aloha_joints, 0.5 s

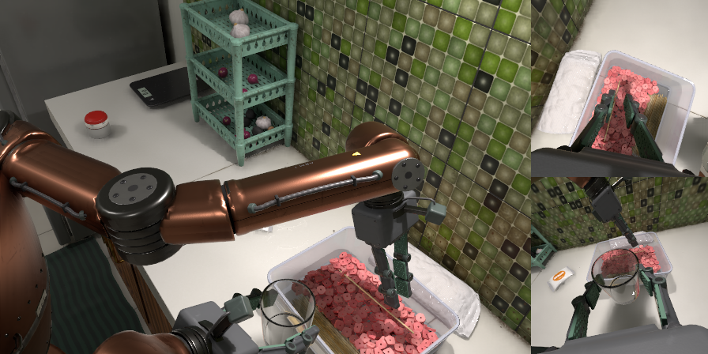R joints 76 51 -41 108 -110 55 16, 654 59 163, 50 70 -52, 81 -58 0, 74. L joints 119 -6 109 55 -75 -87 118, 830 189 96, 29 -23 -93, -62 -79 1, 22. Torso joints 217. Camera 694 -318 762, -14 74 -65, 98 19 0
[2.076, -0.101, 1.899, 0.960, -1.316, -1.527, 2.059, 0.16, 1.326, 0.886, -0.714, 1.890, -1.914, 0.961, 0.283, 0.54, 0.217]

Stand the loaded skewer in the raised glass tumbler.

[2.063, -0.107, 1.903, 0.958, -1.306, -1.504, 2.059, 0.16, 1.326, 0.887, -0.713, 1.891, -1.914, 0.960, 0.283, 0.44, 0.217]
